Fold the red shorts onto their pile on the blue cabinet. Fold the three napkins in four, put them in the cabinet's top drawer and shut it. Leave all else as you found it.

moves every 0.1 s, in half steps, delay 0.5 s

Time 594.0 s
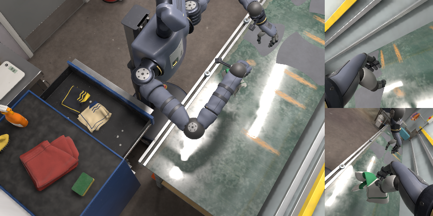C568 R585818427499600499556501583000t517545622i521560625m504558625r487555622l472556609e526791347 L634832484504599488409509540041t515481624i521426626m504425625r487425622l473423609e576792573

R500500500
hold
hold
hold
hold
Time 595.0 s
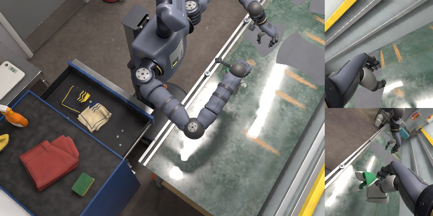C568 R585818427499600499557501582000t517545622i521560625m504558625r487555622l472556609e526791347 L634832484504599488409509540041t515481624i521426626m504425625r487425622l473423609e576792573

hold
hold
hold
hold
hold
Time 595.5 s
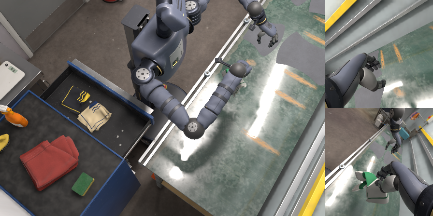C568 R585818427499600499557501582000t517545622i521560625m504558625r487555622l472556609e526791347 L634832484504599488409509540041t515481624i521426626m504425625r487425622l473423609e576792573

B500500497
B500500491
B500500484
B500500477
R499500497 B500500470
R499500497 B500500464
B500500458
L499498497 B500500453
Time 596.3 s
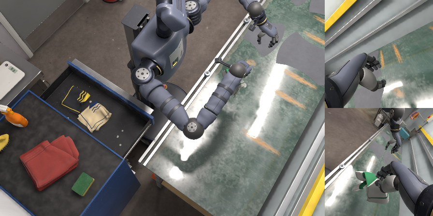C568 R585818427499600499557501582000t517545622i521560625m504558625r487555622l472556609e525791347 L635832482504599488409509541041t515481624i521426626m504425625r487425622l473423609e577792572

B500500447
L499500497 B500500442
B500500437
B500500433
R498500499 B500500429
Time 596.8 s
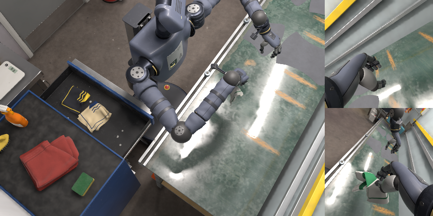C568 R580818415499600499567501575000t517545622i521560625m504558625r487555622l472556609e510791343 L635832464503599488415509552041t515481624i521426626m504425625r487425622l473423609e589792560

B500500426
B500500423
R498498499 L498498499 B500500420
B500500418
B500500416
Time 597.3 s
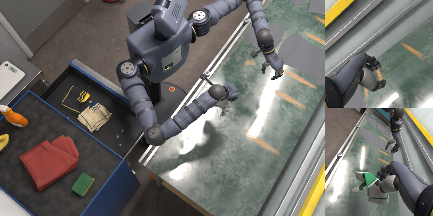C568 R566818395499600499582501558000t516545622i521560625m504558625r487555622l472556609e482791340 L631832430500599488429509569041t515481624i521426626m504425625r487425622l473423609e608792534

B500500415
B500500415
L500500500 B500500415
B500500415
B500500417
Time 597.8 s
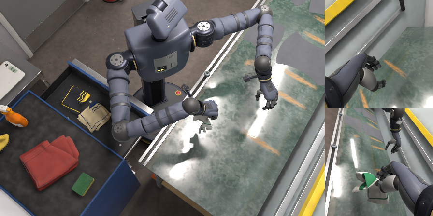C568 R542818374499600500595501531000t516545622i521560625m504558625r487555622l472556609e446791346 L615832389496599488452509587041t515481624i521426626m504425625r487425622l473423609e622792495

B500500419
B500500421
R499500502 B500500423
B500500426
B500500430
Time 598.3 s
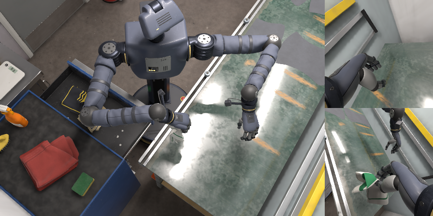C568 R510818361499600500600501500000t516545622i521560625m504558625r487555622l472556609e410791365 L584832352493599490482509598041t515481624i521426626m504425625r487425622l473423609e625792450

B500500435
B500500440
B500500444
B500500449
B500500455
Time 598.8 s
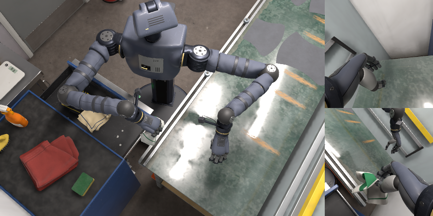C568 R478818358499600500596501470000t516545622i521560625m504558625r487555622l472556609e384791391 L546832328490599493512509599041t515481624i521426626m504425625r487425622l473423609e614792410

R502500501 L502500501 B500500461
B500500467
B500500474
L502498501 B500500480
B500500487
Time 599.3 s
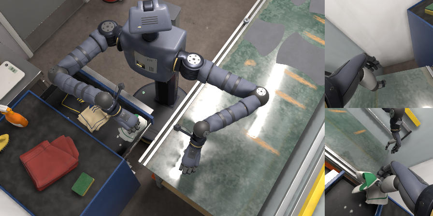C568 R454818363499600501587501450000t516545622i521560625m504558625r487555622l472556609e370791416 L514832318489599495533509594041t515481624i521426626m504425625r487425622l473423609e599792383

R503498499 L504500501 B500500493
hold
L502500501
R500500500
hold
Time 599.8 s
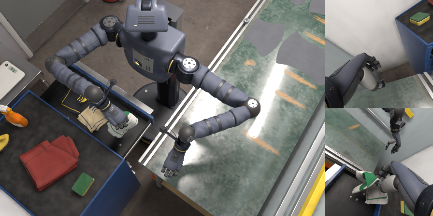C568 R443818367499600501580501440000t516545622i521560625m504558625r487555622l472556609e365791430 L497832315488599496544509589041t515481624i521426626m504425625r487425622l473423609e588792370

hold
hold
hold
hold
hold
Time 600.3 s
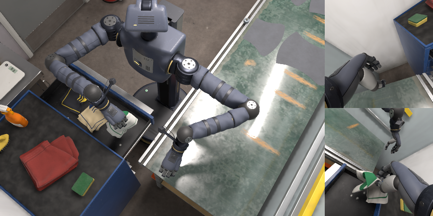C568 R442818367499600501579501439000t516545622i521560625m504558625r487555622l472556609e365791431 L496832315488599496545509589041t515481624i521426626m504425625r487425622l473423609e587792369

hold
hold
hold
hold
hold
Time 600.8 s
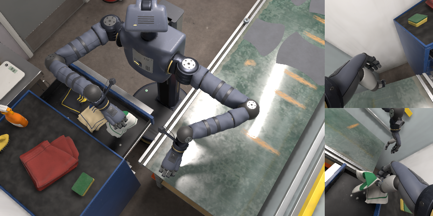C568 R442818367499600501579501439000t516545622i521560625m504558625r487555622l472556609e365791431 L496831315488599496545509589041t515481624i521426626m504425625r487425622l473423609e588792369

hold
hold
hold
hold
hold
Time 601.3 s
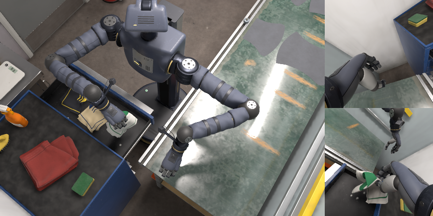C568 R442818367499600501579501439000t516545622i521560625m504558625r487555622l472556609e365791431 L496831315488599496545509589041t515481624i521426626m504425625r487425622l473423609e588792369

hold
hold
R502500501497500497500
R504502499494500492500
R505506498490498486500
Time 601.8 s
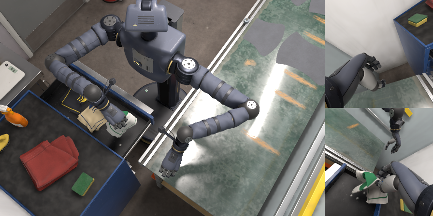C568 R442818367499600501579501439000t516545622i521560625m504558625r487555622l472556609e365791431 L496831315488599496545509589041t515481624i521426626m504425625r487425622l473423609e588792369

R506510496487498483500
R508516496486498480500r500499500
R510520497483498477500
R508524494483498477500
R508528494483498477500
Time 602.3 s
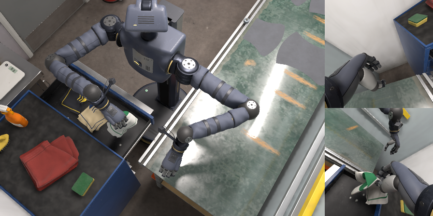C568 R443818367503600498580496440000t516545622i521560625m504558625r487555622l472556609e364792432 L496832315488599496545509589041t515481624i521426626m504425625r487425622l473423609e588792369

R508530494483498477500
R510534497483500477500m501490496
R508536496485500478500
R508536496486500480500
R504530495490500486500i498480492
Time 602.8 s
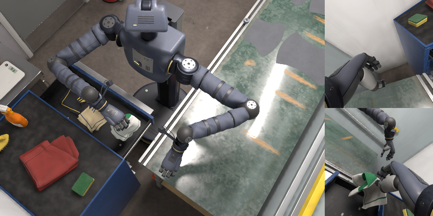C568 R446823365523596483578472444000t516545622i521560625m504558625r487554622l472556609e361805438 L496831315488599496545509589041t515481624i521426626m504425625r487425622l473423609e588792369

R503522497493500491500
R503512499496500494500
hold
hold
hold
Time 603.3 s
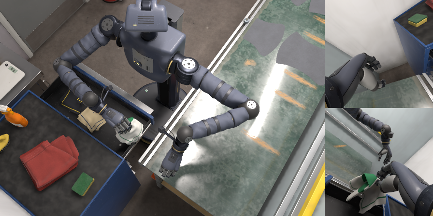C568 R449832363541586470570449450000t516546622i522561625m504559626r487554622l472556609e361822446 L495831316488599496545509589041t515481624i521426626m504425625r487425622l473423609e588792369

hold
hold
hold
hold
R500498500
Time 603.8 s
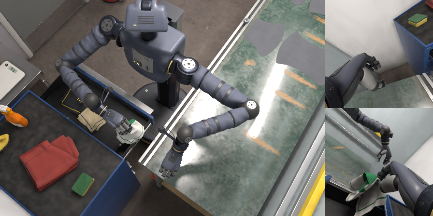C568 R449834363544584468568446451000t515546621i519561625m504559626r487554622l472556609e362826448 L496831315488599496545509589041t515481624i521426626m504425625r487425622l473423609e588792369

R506492496501500503500
R512484491504500506500
R519478488506500508500
R526476481507500511500e510460455
R531480477509500512500
R537486475509500512500
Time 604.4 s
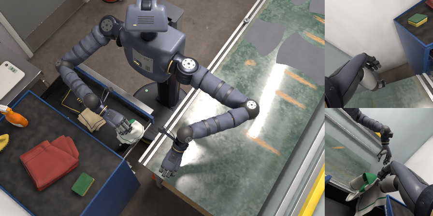C568 R449834363544584468568446451000t515546621i519561625m504559626r487554622l472556609e362826448 L495831316488599496545509589041t515481624i521426626m504425625r487425622l473423609e588792369

R542496470509500512500
R545502467507500511500l500499500
R545506467507500511500
R542510470507502511500
R533514478506502508500
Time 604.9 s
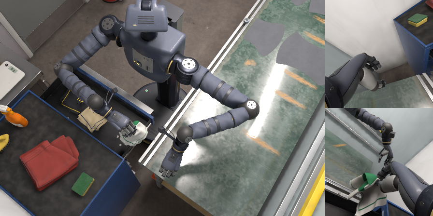C568 R456829358536589474573455448000t515546621i519561625m504559625r487554622l472556609e365818438 L496831315488599496545509589041t515481624i521426626m504425625r487425622l473423609e588792369

R522520485504500508500
R514530490502500505500
R511542493501500503500
R508552494501500503500
R506554496e508520501
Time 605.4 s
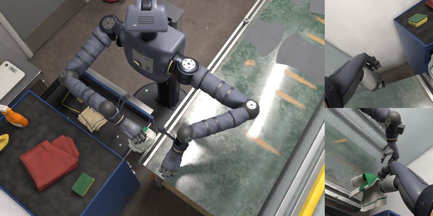C568 R467830350527594481577467445000t515546622i519561625m504559625r487554622l472555609e375812423 L496832315488599496545509589041t515481624i521426626m504425625r487425622l473423609e588792369

R503552499e502520505
R497546503
R485546512497500497500
R475544517496500494500
R469538523496500492500
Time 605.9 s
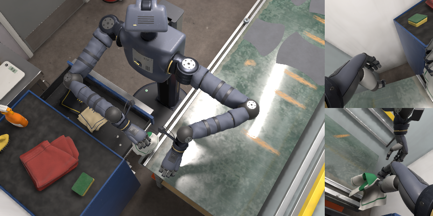C568 R471841348523596483578471444000t515546622i519561625m504558625r487554622l472555609e381815420 L495831315488599496545509589041t515481624i521426626m504425625r487425622l473423609e588792369

R465530526496500492500
R465522526496500494500
R466516524494500492500
R463512525493500491500
R460510528493500491500
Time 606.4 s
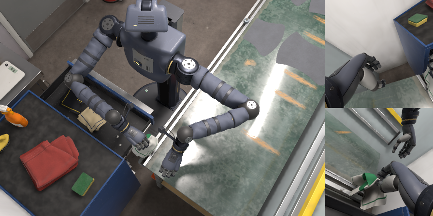C568 R467854350526595481577468445000t515546622i519561625m504558625r487554622l472555609e379822424 L496832315488599496545509589041t515481624i521426626m504425625r487425622l473423609e588792369

R460508528494500492500
R463506525496500492500
R472502520496500492500
R480502514498500495500
R488500509
